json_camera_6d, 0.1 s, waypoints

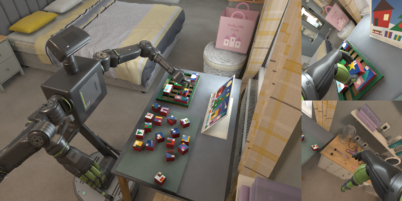R -224 260 810, 4 74 67, 93 22 -29, 96, tips 15 -12 123, 21 106 124, 4 106 125, -13 107 122, -28 104 102. L 238 -74 1588, -1 67 74, -57 61 -56, 41, tips 15 -18 124, 24 -74 125, 7 -74 125, -10 -42 56, -22 -41 51. Base. Camera 1909, -4 -73 -68
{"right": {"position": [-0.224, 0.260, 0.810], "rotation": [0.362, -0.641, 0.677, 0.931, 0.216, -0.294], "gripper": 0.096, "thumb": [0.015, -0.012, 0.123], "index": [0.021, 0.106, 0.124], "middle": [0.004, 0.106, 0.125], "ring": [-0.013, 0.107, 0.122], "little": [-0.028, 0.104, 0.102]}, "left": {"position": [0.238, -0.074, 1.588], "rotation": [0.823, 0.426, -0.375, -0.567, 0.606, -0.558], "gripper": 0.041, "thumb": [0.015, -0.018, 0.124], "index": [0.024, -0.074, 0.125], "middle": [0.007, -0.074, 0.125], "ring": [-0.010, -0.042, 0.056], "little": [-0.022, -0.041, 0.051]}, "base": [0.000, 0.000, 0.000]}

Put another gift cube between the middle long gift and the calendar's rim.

{"right": {"position": [-0.224, 0.260, 0.810], "rotation": [0.362, -0.645, 0.673, 0.931, 0.220, -0.290], "gripper": 0.096, "thumb": [0.015, -0.012, 0.123], "index": [0.021, 0.106, 0.124], "middle": [0.004, 0.106, 0.125], "ring": [-0.013, 0.107, 0.122], "little": [-0.028, 0.104, 0.102]}, "left": {"position": [0.288, -0.129, 1.660], "rotation": [0.915, 0.310, -0.259, -0.404, 0.687, -0.604], "gripper": 0.026, "thumb": [0.016, -0.032, 0.121], "index": [0.023, -0.067, 0.124], "middle": [0.006, -0.067, 0.124], "ring": [-0.010, -0.042, 0.056], "little": [-0.021, -0.041, 0.051]}, "base": [0.000, 0.000, 0.000]}
